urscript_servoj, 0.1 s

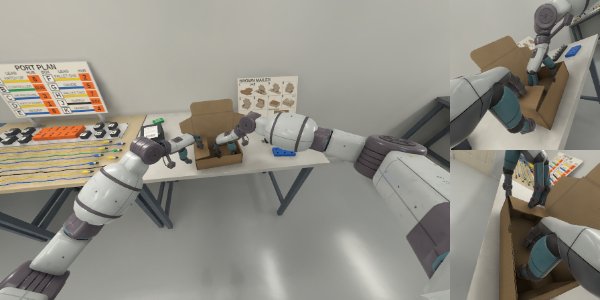R joints 85 40 -82 89 86 -47 -23, 747 -77 873, 1 0 -100, 41 91 1, 50, tips 21 23 153, 29 93 154, 6 93 155. L joints 44 35 -31 112 47 -53 1, 708 78 940, 25 -26 -93, -72 59 -36, 68, tips 22 -13 153, 30 -102 155, 6 -102 155. Torso joints 509. Base. Head -7 45. Camera 176 -10 1482, 70 -9 -71, -12 -99 0
servoj([1.4809, 0.7064, -1.4244, 1.5533, 1.4966, -0.8209, -0.4097]) # right
rq_move(149) # right
set_thumb([0.021, 0.023, 0.153]) # right
set_index([0.029, 0.093, 0.154]) # right
set_middle([0.006, 0.093, 0.155]) # right
servoj([0.7720, 0.6192, -0.5441, 1.9472, 0.8255, -0.9212, 0.0184]) # left
rq_move(109) # left
set_thumb([0.022, -0.013, 0.153]) # left
set_index([0.030, -0.102, 0.155]) # left
set_middle([0.006, -0.102, 0.155]) # left
set_torso([0.509])
set_base([0.000, 0.000, 0.0000])
set_head([-0.1210, 0.7860])

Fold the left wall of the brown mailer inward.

servoj([1.4813, 0.7065, -1.4236, 1.5543, 1.4961, -0.8221, -0.4076]) # right
rq_move(148) # right
set_index([0.030, 0.094, 0.154]) # right
servoj([0.7719, 0.6201, -0.5430, 1.9484, 0.8267, -0.9214, 0.0187]) # left
set_middle([0.006, -0.102, 0.154]) # left
set_base([0.000, 0.000, -0.0002])
